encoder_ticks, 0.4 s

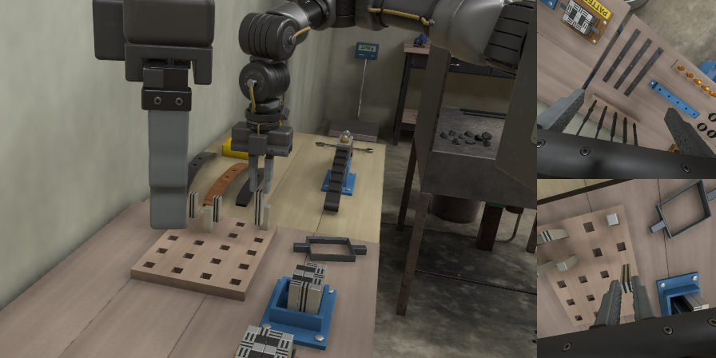R joints 103 59 -117 110 -73 2 72, 449 -423 157, -3 1 -100, -92 38 3, 16. L joints 127 5 -129 67 -74 47 146, 614 156 406, 0 0 -100, 0 100 0, 110. Torso joints 812. Base. Camera 608 494 537, -17 -91 -36, -98 16 8
3218,2721,713,3298,1217,2075,2863,16,3493,2106,580,2812,1210,2583,3708,110,812,0,0,2048

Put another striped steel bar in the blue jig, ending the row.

3216,2611,741,3408,1220,2092,3080,12,3494,2107,581,2813,1209,2583,3707,110,811,0,0,2048
